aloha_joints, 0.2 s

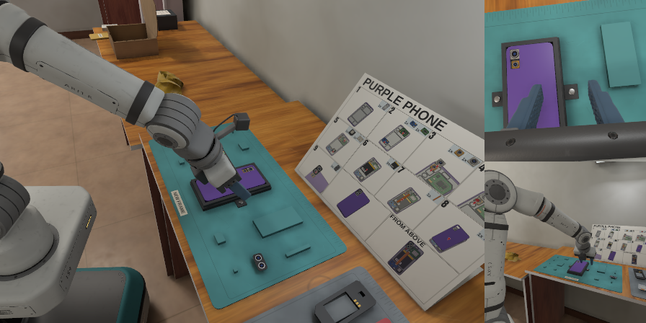R joints 6 5 116 27 32 -45, 580 4 58, 51 19 -84, 35 -94 0, 52. Torso joints 280. Base. Camera 529 -441 513, 9 75 -66, 100 -7 6
[0.097, 0.079, 2.018, 0.470, 0.565, -0.792, 0.48, 0.280, 0.000, 0.000, 0.000]

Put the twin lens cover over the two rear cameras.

[0.196, 0.115, 1.974, 0.513, 0.602, -0.887, 0.45, 0.280, 0.000, 0.000, 0.000]
